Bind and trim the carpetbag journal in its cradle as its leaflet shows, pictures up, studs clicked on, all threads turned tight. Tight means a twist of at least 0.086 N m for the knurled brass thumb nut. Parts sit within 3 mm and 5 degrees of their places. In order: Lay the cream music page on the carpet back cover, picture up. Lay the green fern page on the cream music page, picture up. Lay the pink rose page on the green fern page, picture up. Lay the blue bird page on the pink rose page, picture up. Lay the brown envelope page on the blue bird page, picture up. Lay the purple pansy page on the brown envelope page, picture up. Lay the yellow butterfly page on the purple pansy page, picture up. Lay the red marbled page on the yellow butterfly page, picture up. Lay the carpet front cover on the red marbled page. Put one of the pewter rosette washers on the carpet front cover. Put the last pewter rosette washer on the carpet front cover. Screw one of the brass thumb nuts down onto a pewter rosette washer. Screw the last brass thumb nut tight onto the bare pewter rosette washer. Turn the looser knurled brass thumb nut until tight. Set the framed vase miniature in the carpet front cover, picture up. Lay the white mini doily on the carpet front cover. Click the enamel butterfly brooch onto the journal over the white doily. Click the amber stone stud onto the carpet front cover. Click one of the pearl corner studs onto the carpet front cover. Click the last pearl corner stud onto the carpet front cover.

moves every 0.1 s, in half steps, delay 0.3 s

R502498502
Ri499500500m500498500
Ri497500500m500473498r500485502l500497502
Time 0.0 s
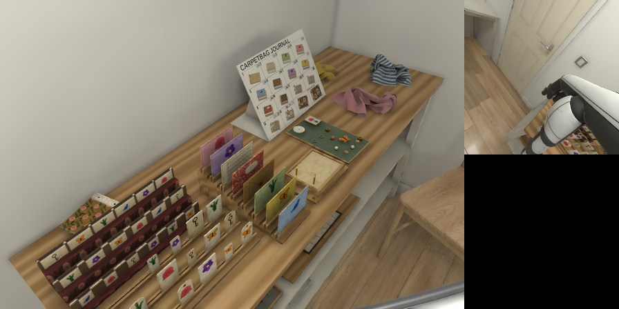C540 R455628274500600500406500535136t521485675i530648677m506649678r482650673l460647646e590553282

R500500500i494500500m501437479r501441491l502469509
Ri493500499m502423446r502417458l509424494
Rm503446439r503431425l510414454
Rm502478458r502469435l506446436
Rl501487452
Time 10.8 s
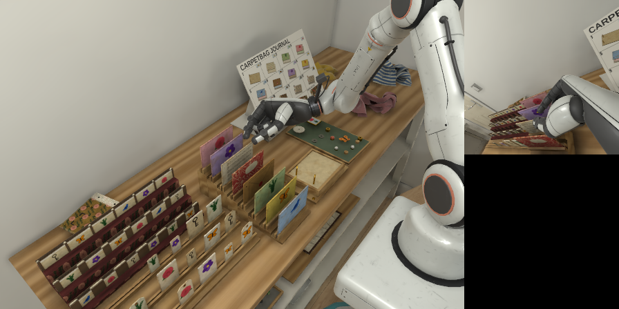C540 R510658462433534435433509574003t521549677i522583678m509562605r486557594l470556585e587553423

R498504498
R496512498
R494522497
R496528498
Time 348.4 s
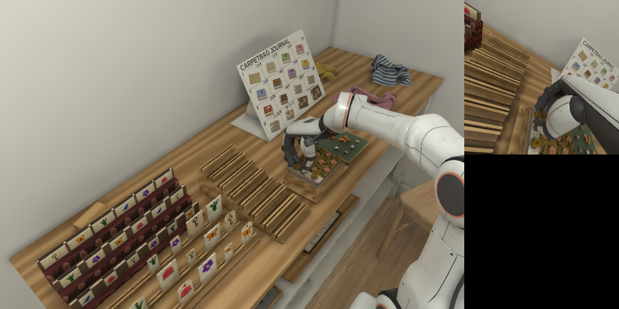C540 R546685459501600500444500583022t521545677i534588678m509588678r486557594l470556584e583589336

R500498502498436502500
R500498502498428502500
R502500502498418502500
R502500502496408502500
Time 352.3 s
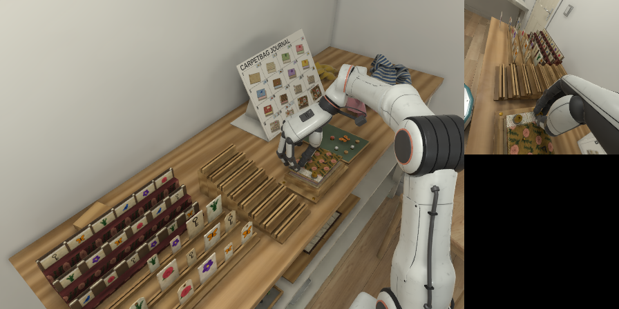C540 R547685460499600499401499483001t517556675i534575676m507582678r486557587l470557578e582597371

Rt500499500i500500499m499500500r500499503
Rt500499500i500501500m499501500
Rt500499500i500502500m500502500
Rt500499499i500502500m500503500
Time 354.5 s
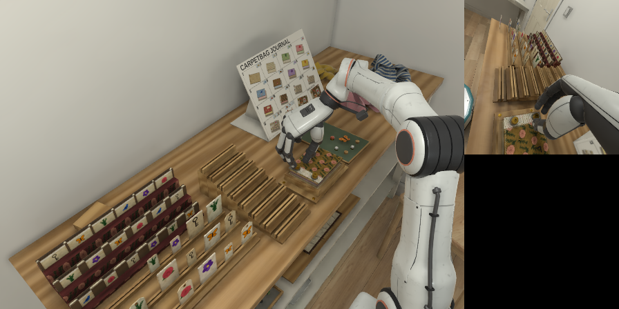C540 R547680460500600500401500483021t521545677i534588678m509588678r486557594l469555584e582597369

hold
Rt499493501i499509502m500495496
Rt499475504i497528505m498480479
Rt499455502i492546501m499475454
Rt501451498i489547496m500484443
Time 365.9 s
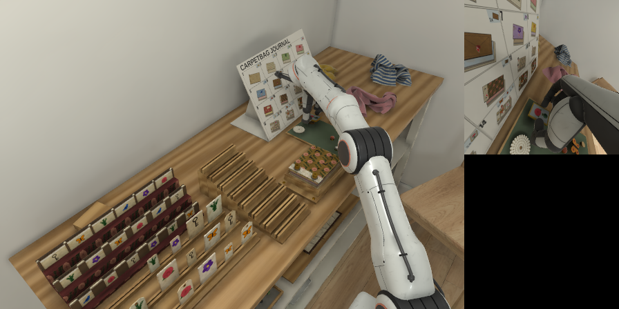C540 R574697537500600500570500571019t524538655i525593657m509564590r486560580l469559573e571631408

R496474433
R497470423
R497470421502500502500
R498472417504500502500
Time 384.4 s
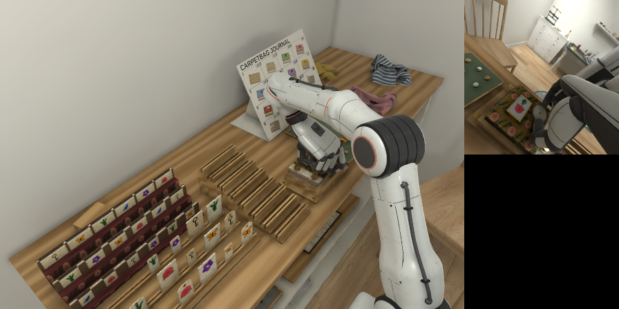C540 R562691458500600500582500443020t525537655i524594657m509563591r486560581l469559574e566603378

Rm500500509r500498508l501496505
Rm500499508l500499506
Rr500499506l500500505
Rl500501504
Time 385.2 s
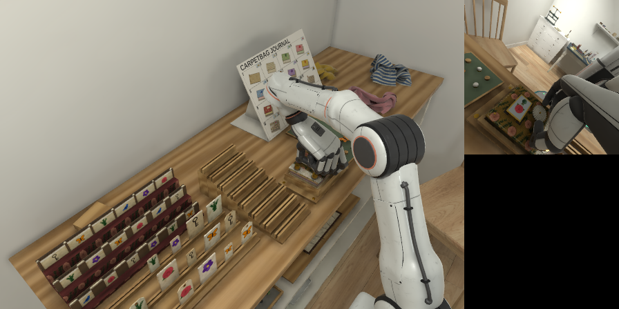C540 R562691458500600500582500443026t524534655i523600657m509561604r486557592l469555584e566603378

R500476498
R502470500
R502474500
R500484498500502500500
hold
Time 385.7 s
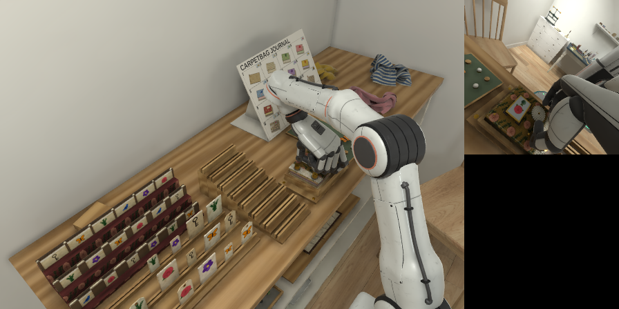C540 R562689457500600500582500443026t524534655i523600657m509561606r486557593l470555585e567602377

hold
hold
hold
R506494505500494504500t500504500i500497500
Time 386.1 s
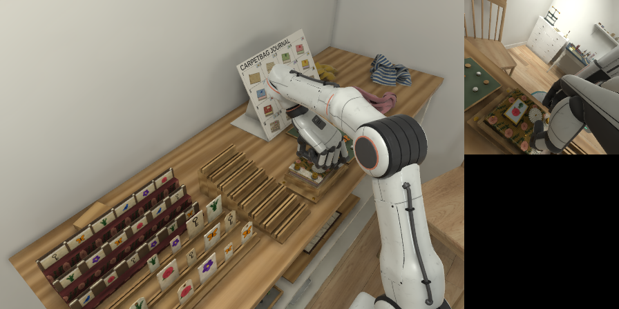C540 R562685458500600500582500443026t524534655i523600657m509561606r486557593l470555585e567602377

R511488509499484508500i501497499
R518484518497474512500t500510498i501491497m500500497r499500498l500500498
R524484526496466516500t500501500i500499500m500501500r499500500l499500500
R531482535496456520500t500506498i501493498m500500498r500500498l500500498
R534482539496448522500t500497501i500501501m500500502r500500502l501500501
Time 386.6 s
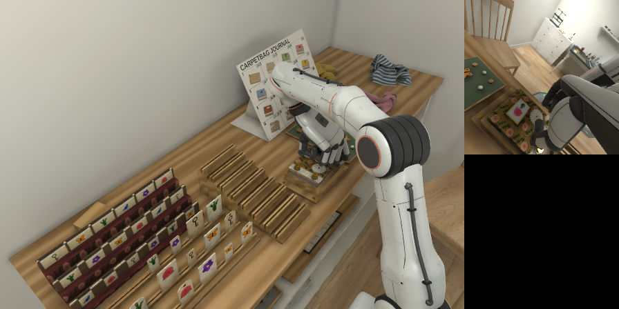C540 R563684459496600499586503450021t524537655i524597656m509561606r486557593l470555585e568602376

R536488542496444524500t500501499i500496499m500500499r501500500l501500500
R534492543496442524500t500497501i499503501m500500502r500500502l500500501
R534496543498444522500
R532500541500444522500
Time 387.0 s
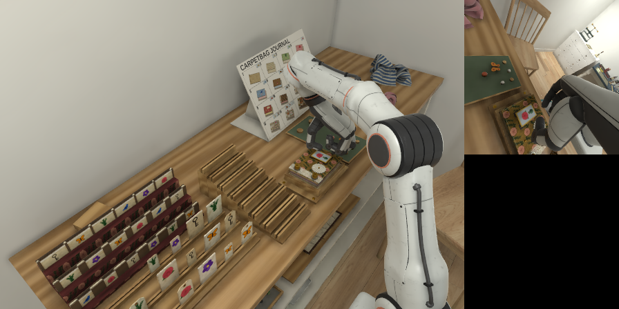C540 R569681467483598490597515482015t524541654i525592655m509561605r486557593l470555584e572600375

R532504541502442522500i500501501
R530504539504444520500
R531506537506444521500
R529508535506446521500
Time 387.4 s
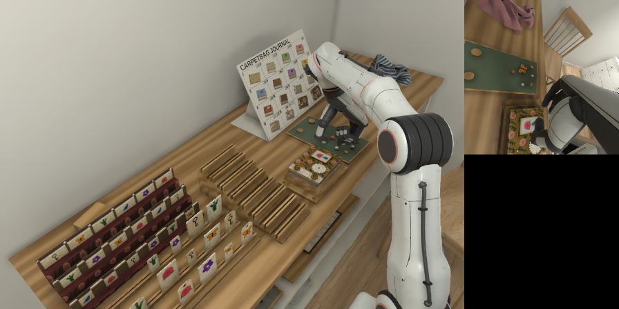C540 R576680476473593476592532524018t524539654i524594656m509562606r486557594l469555584e577600376

R529510535510446519500
R527510535512448517500
R525510531513450515500
R525512529515450515500
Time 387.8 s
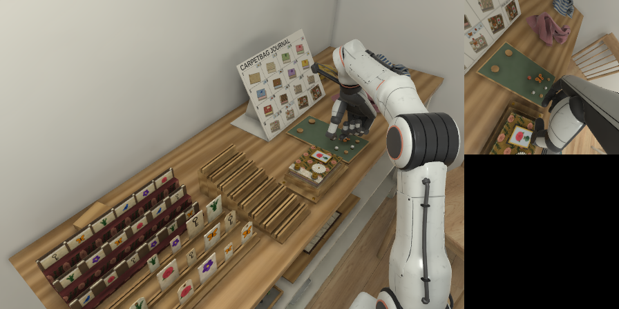C540 R582682484472589465567544559018t524539654i524595657m509562606r486557594l469555584e582601379

R524512526517454516500
R524512524517456514500
R522512524519456514500
R522512522519458514500
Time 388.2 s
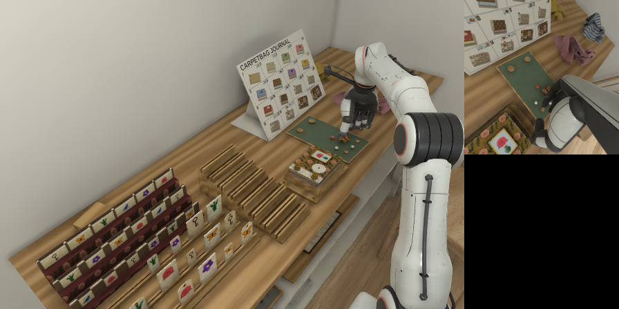C540 R588685490476589462533545583018t524539654i524595657m509562606r486557594l469555584e587604382

R522514520521460512500
R520514520523462510500
R518514518523464510500
R518514518523464510500
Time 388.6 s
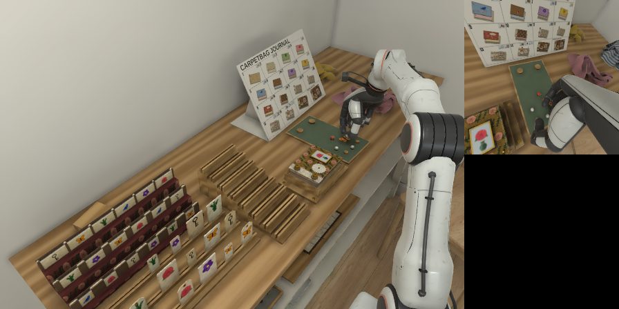C540 R593688496480592465499535594018t524539654i524595657m509562606r486557594l469555584e592606385

R521516516523464508500
R519516516523466508500
R515512513523472508500
R513512509519476508500
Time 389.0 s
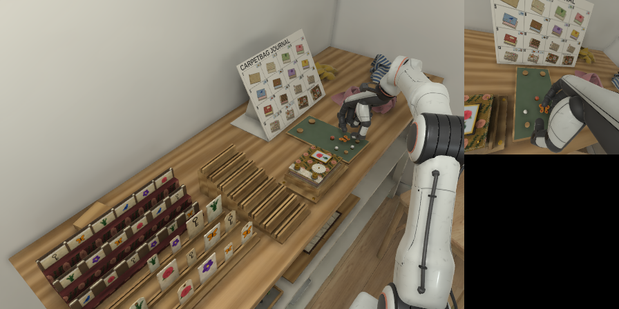C540 R598692501483596475469519593018t524539654i524595657m509562606r486557594l469555584e597609388

R510508505514484505500
R506506505510490503500
hold
hold
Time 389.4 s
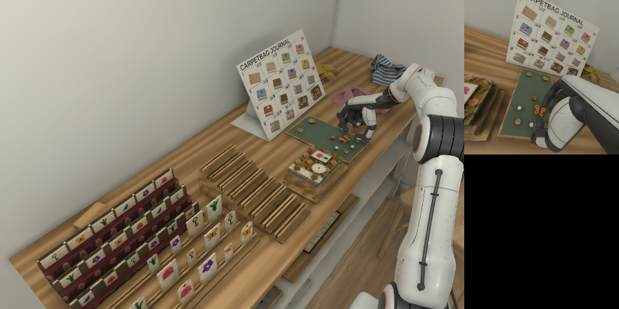C540 R601695505483598487449503586018t524539654i524595657m509562606r486557594l469555584e601612390

hold
hold
hold
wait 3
R496504504
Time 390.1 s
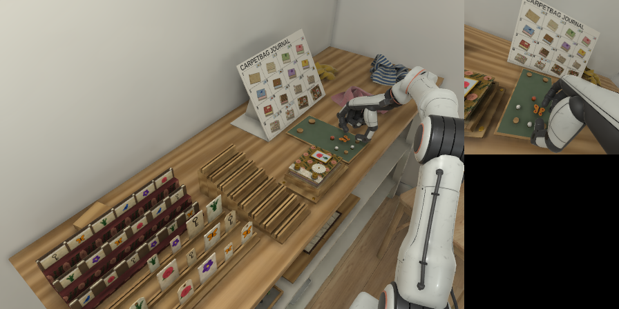C540 R601696505482598489447500585018t524539654i524595657m509562606r486557594l469555584e602613391

R491510509
R489518515
R488520517
R489520511
R494516503
R496512498
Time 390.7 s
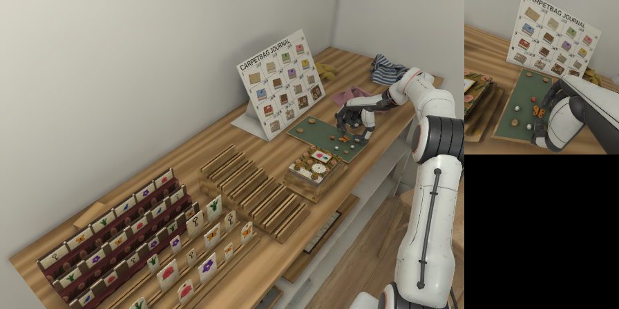C540 R600698508482598489447500585018t524539654i524595657m509562606r486557594l469555584e602614393

R498506498
R498500498
hold
hold
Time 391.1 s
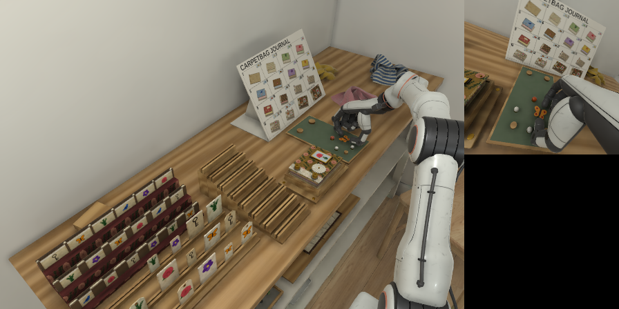C540 R599702509483598489447500585018t524539654i524595657m509562606r486557594l469555584e602616395

R500498498500498500500t500503500i500497500
Rt500505500i500495500
Ri500495500
Ri500495500
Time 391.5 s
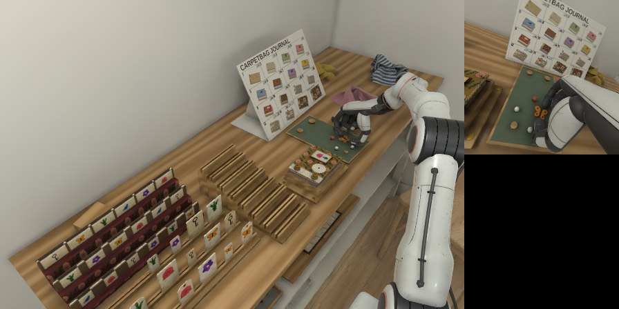C540 R598703509482598489447500585018t524539654i524595657m509562606r486557594l469555584e602616395

Rt500501500i500495500
Rt500502500i500495500
Rt500502500i501495500
Rt500503500i501494499
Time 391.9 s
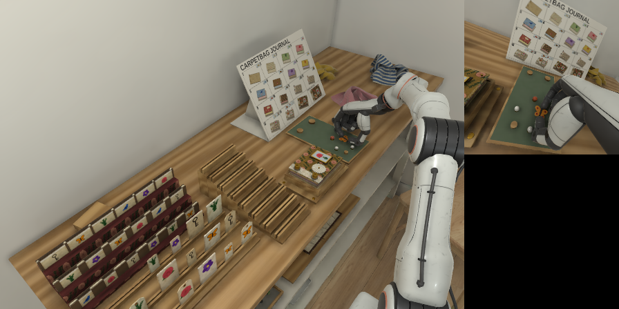C540 R599703509483598489446500584010t524544654i525589657m509561606r486557594l469555584e602616395

Rt500504500i501494499
Rt500501499i500498499m500500499
Rt501505497i501496497m500500496r500500497l501500498
Rt501508496i501493496m500499495r500500496l501501496
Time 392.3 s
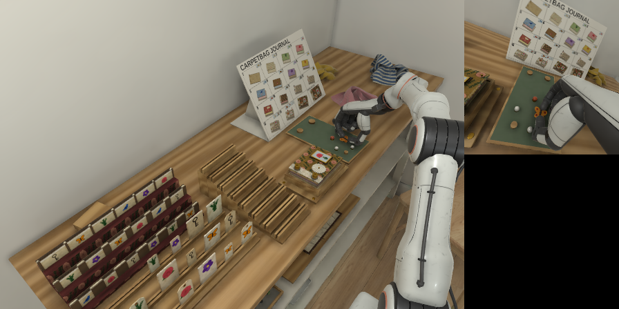C540 R599703509482598489446500584006t524545655i526583657m509561606r486557594l469555584e602616395

Rt501510496i501492496m500500495r500500496
R498494498i501492497m500500495r500500496l501501496
R498488498t501506498i501495499m500500495r500500496l501501497
R500480498m500500496r500500496l501501497
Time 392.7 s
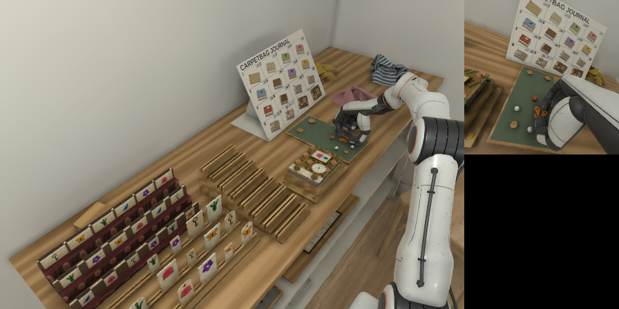C540 R599703509483598489446500584006t524545655i526583656m509561601r486557591l470556581e602616395

R500476498m500500496r500501496l500501497
R500480498m500500496r500501496l500501497
R500486498m500500496r499501496l500501497
hold
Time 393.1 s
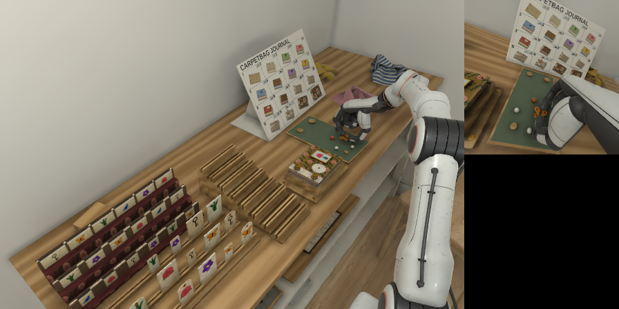C540 R598700509482598489446500584006t524545655i526583657m509561596r486557586l470557577e602616395

Rm500501497r499501497l500501497
hold
Rm500502498r500502498
R498498498
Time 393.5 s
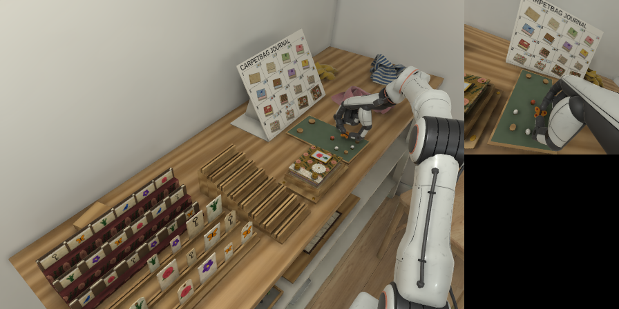C540 R599698509483598489446500584006t524545655i526583657m509562591r486558581l469559574e602615394

R495494493
R491490489
R484484476500498500500
R477476466500496502500
R465462448500494502500i501495497r500502500
R456454434500492500500t501508497i501494497
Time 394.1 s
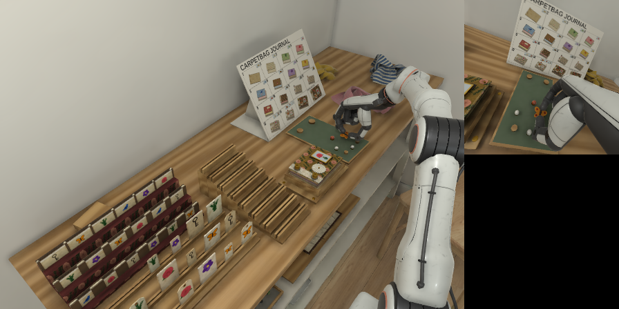C540 R598697508482598489446500584007t524545655i526583657m509564589r486560579l469559572e601614393

R447450423500490500500i501493497
R440450414500488500500t501509496i501492496
R436458410500486500500t501510496i501491496
R437470408498486498500t501512495i502490495
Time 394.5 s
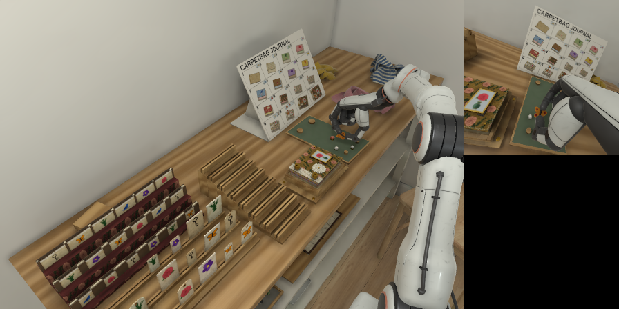C540 R590690498482598489443499582007t524545655i526583657m509564589r486561580l469559572e597606384

R440488412496486498500
R446500418494486497500
R456510434494488497500
R467512451496490498500
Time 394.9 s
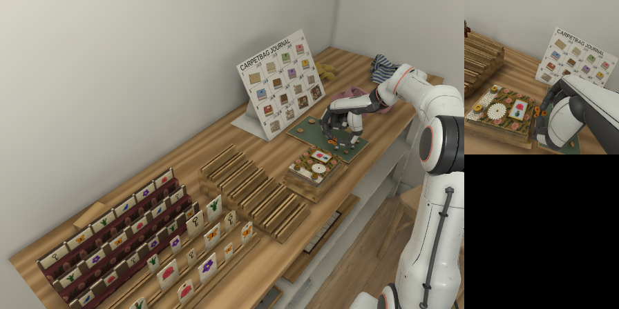C540 R577682479484598489436498577007t524545655i525583657m509564589r486562580l469559572e590596366

R479512468496492500500
R488508481t501510495i501492496r499500499
Rt502511495i502491495
Rt501508496i501494497
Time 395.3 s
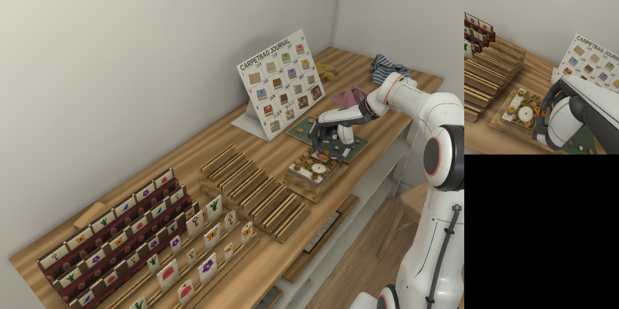C540 R567683464488598486430501571006t524546655i526583657m509564589r486562580l469559572e587592355

Rt501506497i501496498
hold
hold
R498500498
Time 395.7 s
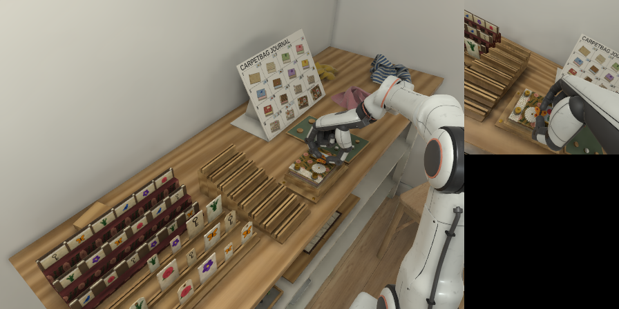C540 R566684462488598485429502570007t524545655i526583657m509564589r485561579l469559572e586592354

hold
hold
hold
R496500496
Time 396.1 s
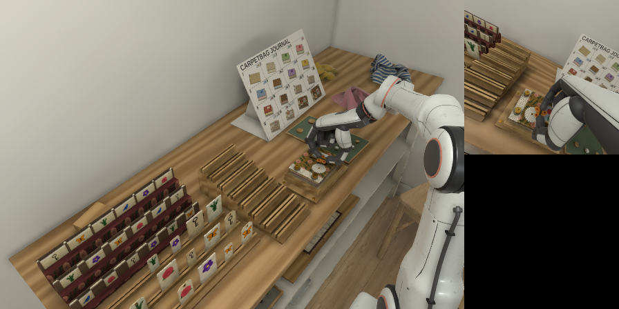C540 R566684462488598484429502570007t524546655i526583657m509564589r485561579l469559572e586592355

R493502491
R489506487
R487508487
R491510489
R495506493
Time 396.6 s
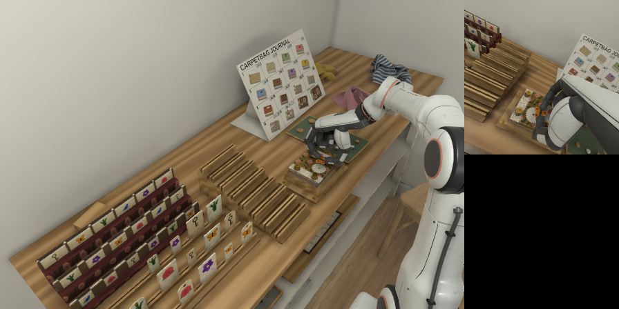C540 R565685461488598484429502570007t524546655i526583657m509564589r485561579l469559572e586592354

R498504498500498500500
hold
hold
R500500498
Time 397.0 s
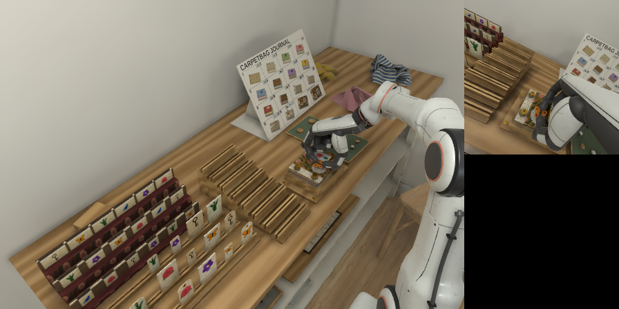C540 R563687459488598484429502570007t524546655i526583657m509564589r485561579l469559572e586591352

R500502498
hold
R498500498
R498500498
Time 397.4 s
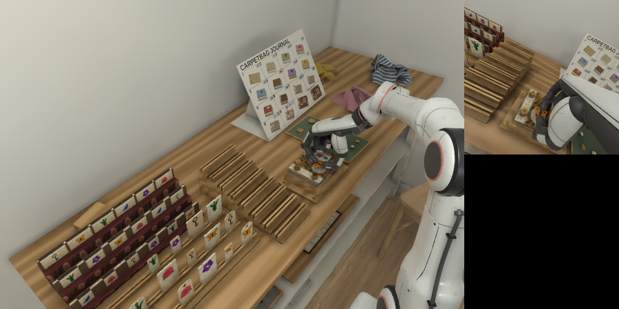C540 R563687459488598484428502569007t524546655i526583657m509564589r485561579l469559572e586591353

R500502498
Rt501507497i501494497
Rt501508497i501493497
hold
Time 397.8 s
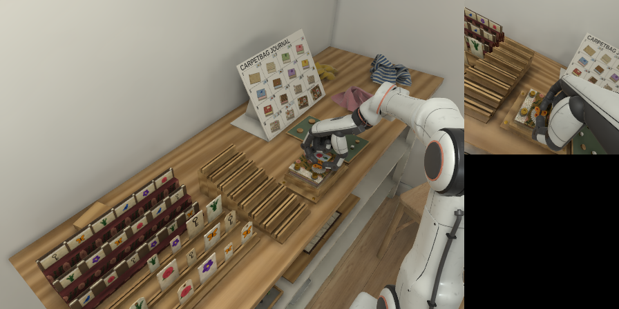C540 R563688459488598484428502569007t524546655i526583657m509564589r485561579l469559572e586591353

hold
R500500500
hold
hold
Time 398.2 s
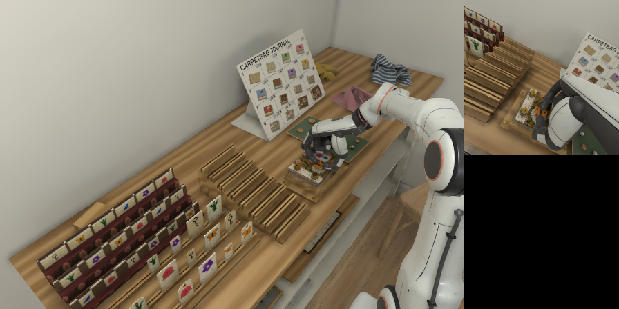C540 R563688459488598484428502569006t524546655i525583657m509564589r485561579l469559572e586591353

hold
R500502498t501510495i501491495
R500506498t501511495i502490495
R500510498t501512495i502489495
R500518498t501514494i502488494
R500526498t502515493i503486493
R500530498t502517493i503485493
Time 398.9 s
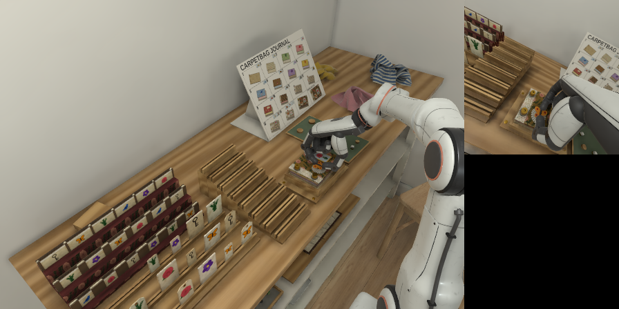C540 R563688459488598484428502569006t524546654i525583657m509564589r485561579l469559572e586591353

R500528498t502517494i503485493
R500526496
hold
hold
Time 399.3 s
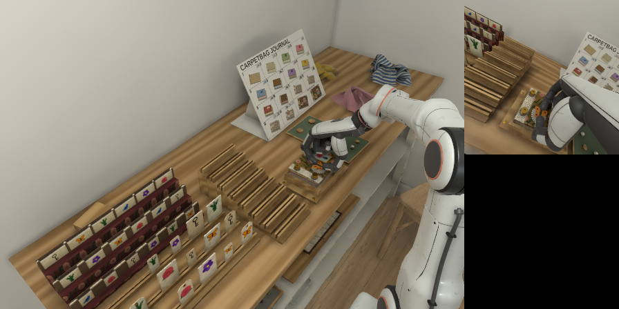C540 R563689460488598485428502569007t525545654i526582655m509564589r485561579l469559572e586592354

R500510496
R500498496
R500494496
R500490498
hold
